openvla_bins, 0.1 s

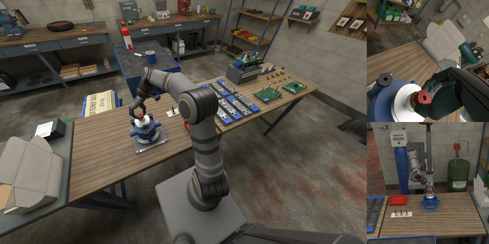R -226 -35 641, 2 63 78, -88 38 -28, 24, tips 13 21 104, 20 58 105, 6 57 105. Base. Camera 659, 0 -63 -78

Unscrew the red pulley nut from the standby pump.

128 128 128 128 103 97 30 129 122 129 128 129 128 128 130 128 128 128 128
